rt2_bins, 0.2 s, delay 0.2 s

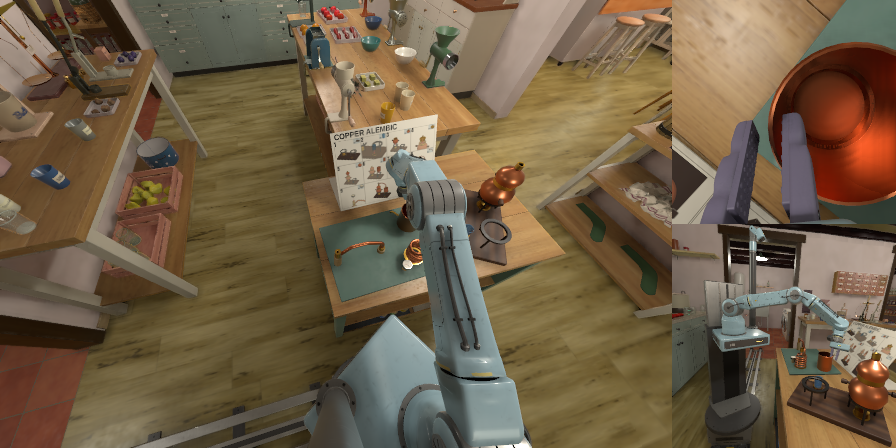R 573 399 856, 19 -46 -87, -93 -38 0, 18. Camera -12 234 1548, 37 38 -84, 72 -70 0

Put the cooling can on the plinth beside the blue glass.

0 128 128 128 128 128 128 255
